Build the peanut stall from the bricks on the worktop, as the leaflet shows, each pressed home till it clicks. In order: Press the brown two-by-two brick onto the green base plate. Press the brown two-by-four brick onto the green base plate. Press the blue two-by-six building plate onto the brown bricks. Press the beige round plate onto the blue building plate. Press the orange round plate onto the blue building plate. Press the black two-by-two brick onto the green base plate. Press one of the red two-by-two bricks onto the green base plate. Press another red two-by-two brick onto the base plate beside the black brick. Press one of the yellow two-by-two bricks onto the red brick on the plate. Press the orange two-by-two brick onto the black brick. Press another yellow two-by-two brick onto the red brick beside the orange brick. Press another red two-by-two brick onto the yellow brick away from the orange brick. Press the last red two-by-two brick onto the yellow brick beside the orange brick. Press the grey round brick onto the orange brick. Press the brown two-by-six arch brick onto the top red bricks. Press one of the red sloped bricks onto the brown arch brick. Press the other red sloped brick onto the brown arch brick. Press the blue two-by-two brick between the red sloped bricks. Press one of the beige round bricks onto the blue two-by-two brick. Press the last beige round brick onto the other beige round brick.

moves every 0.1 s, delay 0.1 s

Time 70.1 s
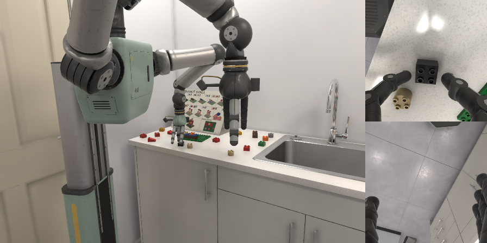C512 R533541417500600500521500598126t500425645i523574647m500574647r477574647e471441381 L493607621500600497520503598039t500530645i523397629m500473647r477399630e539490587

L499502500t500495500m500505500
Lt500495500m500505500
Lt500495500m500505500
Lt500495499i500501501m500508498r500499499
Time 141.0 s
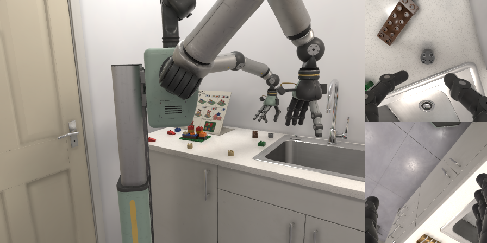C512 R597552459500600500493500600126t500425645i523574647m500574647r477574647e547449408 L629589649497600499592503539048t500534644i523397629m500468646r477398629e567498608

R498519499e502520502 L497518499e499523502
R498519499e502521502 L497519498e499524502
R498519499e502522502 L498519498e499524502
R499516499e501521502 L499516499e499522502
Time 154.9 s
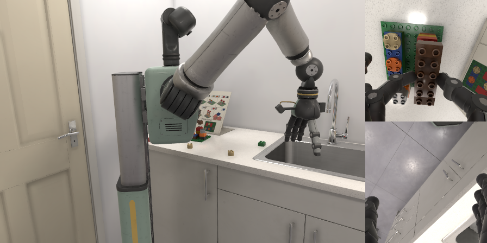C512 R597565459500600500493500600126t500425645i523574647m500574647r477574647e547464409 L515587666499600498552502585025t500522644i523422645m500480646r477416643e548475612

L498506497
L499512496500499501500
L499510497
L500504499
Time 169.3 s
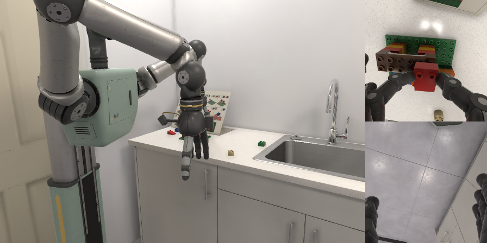C512 R506565424500600500528500596126t500425645i523574647m500574647r477574647e442464393 L522586660495600502585505448025t500521644i523419644m500479646r477423645e516484589

L499503499500500500500
L499502499
L499505499
L499509499500500501500
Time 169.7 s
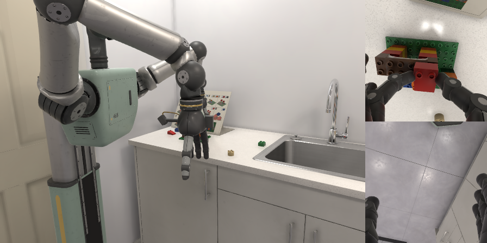C512 R506565424500600500528500596126t500425645i523574647m500574647r477574647e442464393 L522587661495600503585505448025t500521644i523419644m500479646r477423645e517486590

L499510499
L499511499
hold
hold
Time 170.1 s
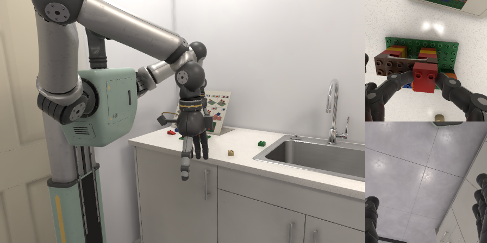C512 R505565424500600500528500596126t500425645i523574647m500574647r477574647e442464393 L522588661494600503585506448024t500520643i523419644m500478646r477423645e517486590

L498508500
L498505500
hold
hold
hold
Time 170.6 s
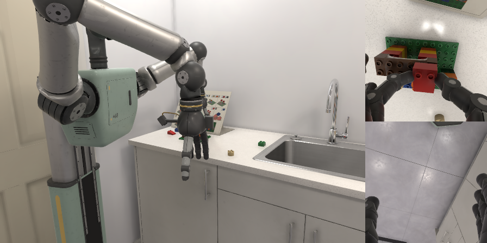C512 R506565424500600500528500596126t500425645i523574647m500574647r477574647e442464393 L522588661494600503585507448024t500520643i523419644m500478646r477423645e517486589

L498501499
L498497499
L499497499501500500500
L500498499502500500500
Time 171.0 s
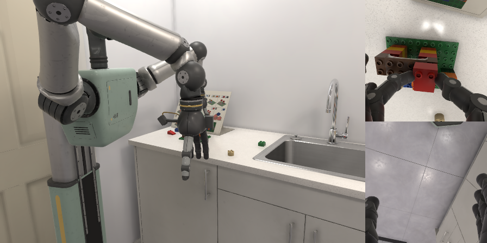C512 R506565424500600500528500596126t500425645i523574647m500574647r477574647e442464393 L522587661494600503585506448025t500520644i523419644m500478646r477423645e517486589

hold
L499500498
L498501499
L498502500
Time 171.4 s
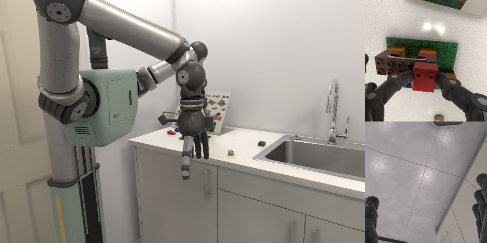C512 R506565424500600500528500596126t500425645i523574647m500574647r477574647e442464393 L522587660494600504585507448025t500520644i523419644m500478646r477423645e517486588

L499502500
L499502500
hold
hold
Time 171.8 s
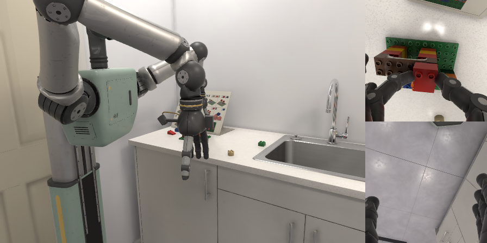C512 R506565424500600500528500596126t500425645i523574647m500574647r477574647e442464393 L522588660494600504585507448025t500520644i523419644m500478646r477423645e518486588

L499506500
L499509500500500501500
L499509500
L499509500
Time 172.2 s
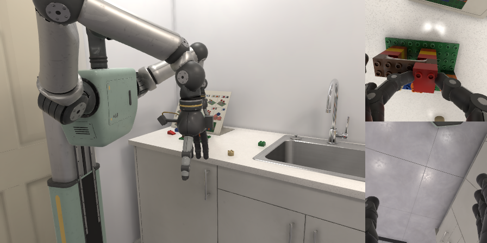C512 R506565424500600500528500596126t500425645i523574647m500574647r477574647e442464393 L522589660493600505585508448024t500520644i523419644m500478646r477423645e518487588

hold
L498508500
L498506500
L498503500
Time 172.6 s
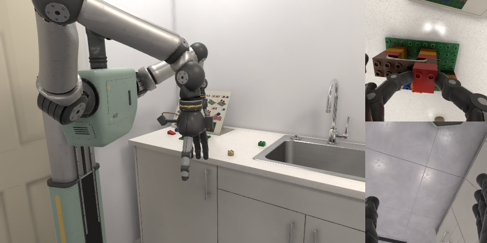C512 R506565424500600500528500596126t500425645i523574647m500574647r477574647e442464393 L522589660493600505585508448024t500520643i523419644m500478646r477423645e518488588

hold
L498503500
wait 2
L498502500t500486495m500523492
Lt500499500m500501500
L498501500t500501500m500500501
Lm500500499
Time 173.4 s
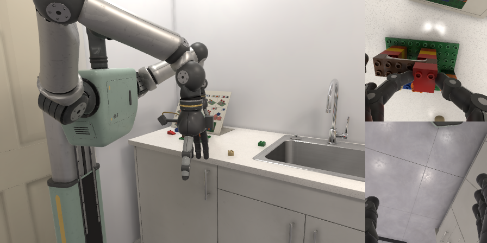C512 R506565424500600500528500596126t500425645i523574647m500574647r477574647e442464393 L522588660493600505585508448026t500521644i523419644m500477646r477423645e518487588

Lt500501500m500501500
L498499500m500500499
L499493500t500505500i500499499m500496500r500498499
L498487500500499500500t500511500i500489493m500491500r500487493
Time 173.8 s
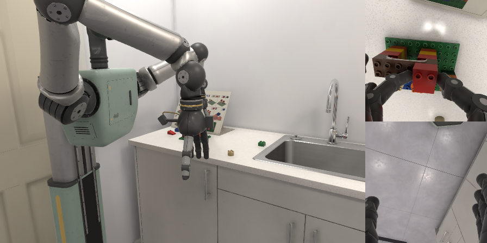C512 R506565425500600500528500596126t500425645i523574647m500574647r477574647e442464393 L522589660493600504585508448030t500523644i523419644m500475646r477423645e518487588

L494478502500496499500t500512500i500486492m500492500r500481489
L487473505500490499500t500508501i500487491m500496500r500482488
L474479511500480499500t500503501i500489491r500487491
L464491518499470499500i500492493r500492494e482485522
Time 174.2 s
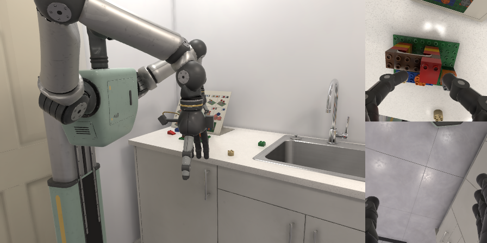C512 R506565424500600500528500596126t500425645i523574647m500574647r477574647e442464393 L520581662494600504589508455048t500533644i523406636m500468646r477406636e515482588

L459503521499465499500i500494495r500495496
L458511522499465499500i500497498
L459515521500466499500i500498499
L460517520500466499500r500499499
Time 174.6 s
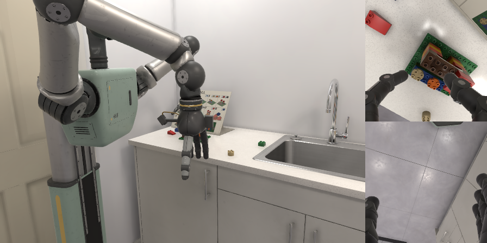C512 R506565425500600500528500596126t500425645i523574647m500574647r477574647e442464393 L504581670494600500600506501048t500533645i523398629m500468646r477398630e508478600

L459520520500465499500
L459521520501466499500
L460525520501466499500
L462529519501468499500
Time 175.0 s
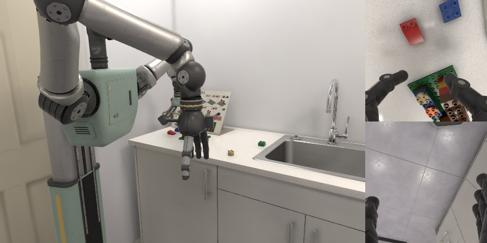C512 R506565424500600500528500596126t500425645i523574647m500574647r477574647e442464393 L487590679497600498586504550048t500533645i523397629m500468646r477399630e499480614

L473527513501478500500
L485521507501488500500e490510515
L494511501501495500500e495504507
L498502499
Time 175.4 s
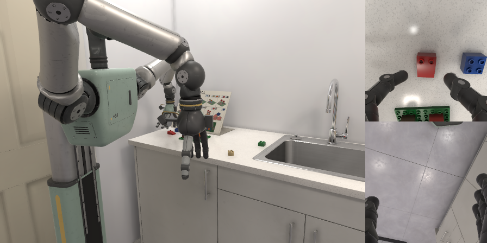C512 R506565425500600500528500596126t500425645i523574647m500574647r477574647e442464393 L475601686498600497564503577048t500533645i523397629m500468646r477399630e492486625

hold
hold
L498506500500499500500t500498500m500501500
L497513500t500495500m500505500
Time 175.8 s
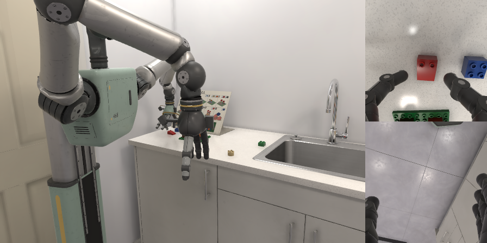C512 R506565424500600500528500596126t500425645i523574647m500574647r477574647e442464393 L475602686498600498563503578048t500533645i523397629m500468646r477399630e491486625

L497514500t500495500
L499510500500500500500t500495500m500505500
L499506499t500495500m500505500
L499502499t500495500m500505500
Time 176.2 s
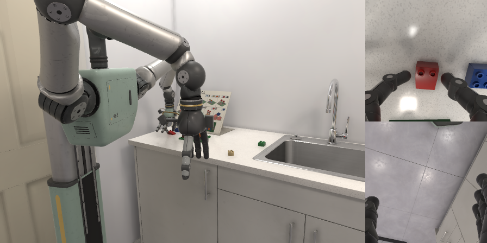C512 R506565425500600500527500596126t500425645i523574647m500574647r477574647e442464393 L474608686498600498562503578039t500529645i523397629m500472646r477399630e491489627

Lt500495500m500505500
Lt500495500m500505500
Lt500495500m500505500
Lt500495498m500508498r500499499
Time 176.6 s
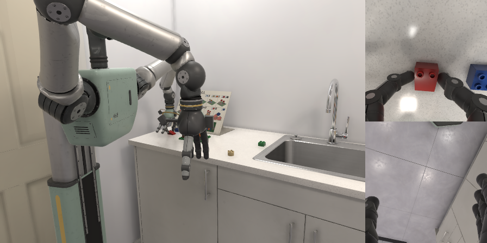C512 R506565424500600500528500596126t500425645i523574647m500574647r477574647e442464393 L474608686498600498562503578029t500524645i523397629m500477647r477399630e491489628

L499497499500501500500t500484494i500503503m500524490r500502501
L504487496500507500500t500475488i500506505m500537480r500505504
L511476493500514500500t500473487i500508506m500540478r500507505
L518470490500523500500t500473487i500506505r500505504
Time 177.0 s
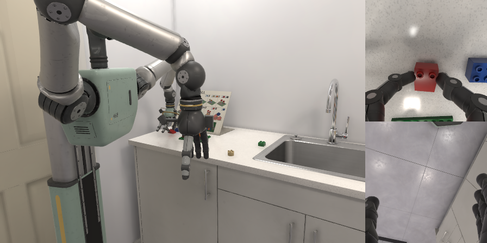C512 R506565425500600500528500596126t500425645i523574647m500574647r477574647e442464393 L476605685498600498568503574025t500522644i523401633m500479646r477405635e492488626

L523469487500530499500i500506505r500503502
L525471486500532499500t500474488i500507505m500540478r500501501
L525474486500532500500i500505504
L525475486500533500500i500503502r500502501
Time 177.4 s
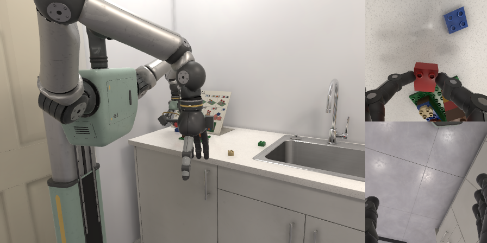C512 R506565424500600500528500596126t500425645i523574647m500574647r477574647e442464393 L487592680497600499593503538025t500521644i523409639m500479646r477410639e499483616

L525476486500533500500i500503502r500501501
L525477487500533500500r500502501e511493477
L524480486500532499500r500502501
L525483486500533499500
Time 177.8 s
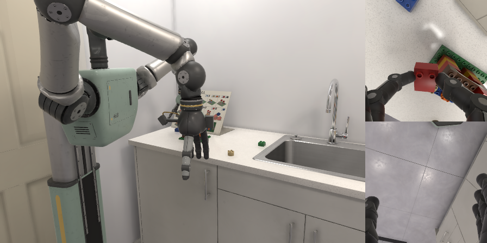C512 R506565425500600500528500596126t500425645i523574647m500574647r477574647e442464393 L498583674497600501599503488025t500521644i523412641m500479646r477412641e506480605

L523489487500531500500r500503502
L518500490500523500500
L511509494500514499500
L504509497499506499500
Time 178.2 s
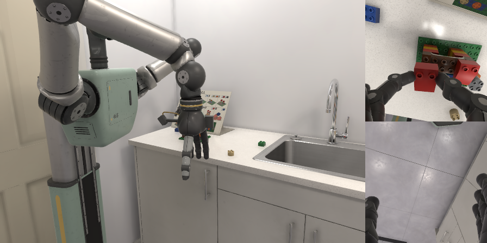C512 R506565424500600500528500596126t500425645i523574647m500574647r477574647e442464393 L507581669497600502587503451025t500521644i523413641m500479646r477415642e511481597

L500504499r500499499
hold
L498499499
Lr500502501
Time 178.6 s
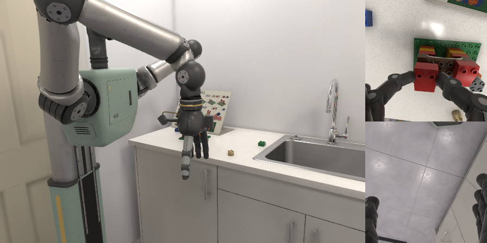C512 R506565425500600500527500596126t500425645i523574647m500574647r477574647e442464393 L508583669498600501586502448025t500521644i523413641m500479646r477415642e511483598

hold
L499500500
L499506499501500501500r500502501
L499511499501500502500
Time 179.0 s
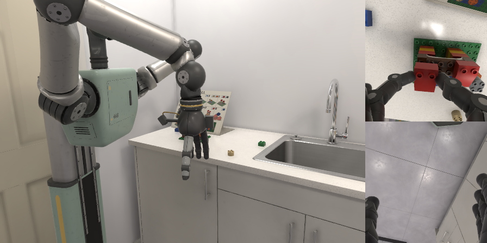C512 R506565424500600500528500596126t500425645i523574647m500574647r477574647e442464393 L508583669498600501586502448025t500521644i523413641m500479646r477417643e511483598

L499509499501500502500
L499504499r500502501
L498502499
L498502499
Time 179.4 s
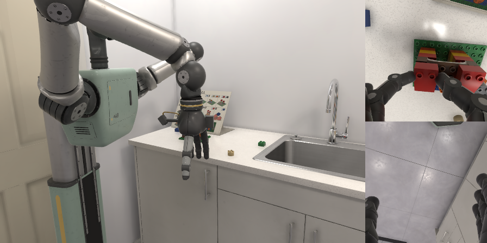C512 R506565425500600500528500596126t500425645i523574647m500574647r477574647e442464393 L508587669496600502586505448025t500521644i523413641m500479646r477418644e513486597

L498505499
L499508499
L499509500500500501500
L499508499
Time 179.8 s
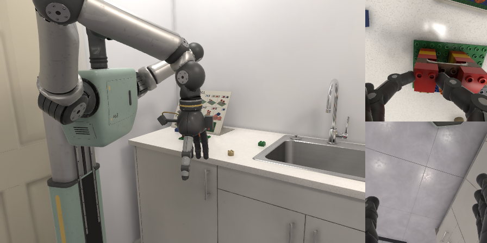C512 R506565424500600500528500596126t500425645i523574647m500574647r477574647e442464393 L508588669496600503585505448025t500521644i523413641m500479646r477419644e514487598

hold
hold
L498504500
L498502500
L498502500
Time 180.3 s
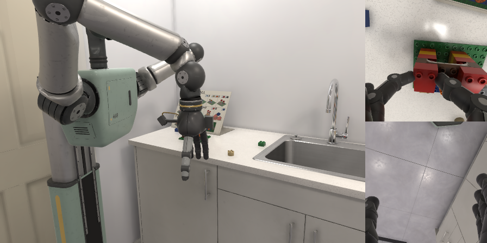C512 R506565424500600500528500596126t500425645i523574647m500574647r477574647e442464393 L508588669495600503585506448024t500520644i523413641m500478646r477419644e514487597

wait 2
L498501499t500486495m500522492
L498500499t500499500m500501500
Lt500501500m500500501
Lm500499500
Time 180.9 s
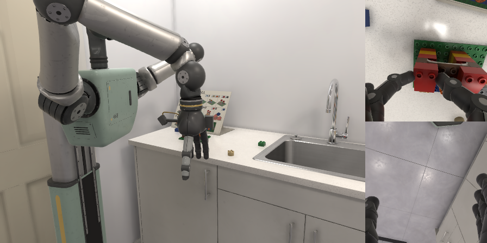C512 R506565424500600500528500596126t500425645i523574647m500574647r477574647e442464393 L508588669495600503585506448026t500521644i523413641m500478646r477419644e514487597

L498500500
L498498500500500499500t500501499m500500499
L498493500t500505500i500499499m500496500r500499499
L498487500t500511501i500492494m500492500r500489493
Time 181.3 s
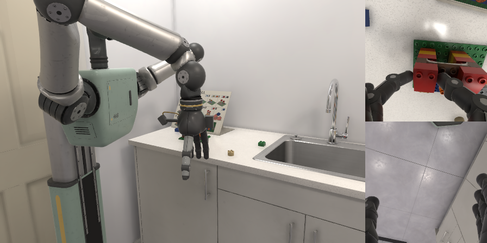C512 R506565425500600500528500596126t500425645i523574647m500574647r477574647e442464393 L508588669495600503585505448030t500523644i523413641m500476646r477419644e514487597

L497478502t500511501i500491494r500484490
L494474507500501500500t500507501i500489492r500485490
L485482519500502500500i500491493m500498500r500489492
L476495531500503499500r500493494
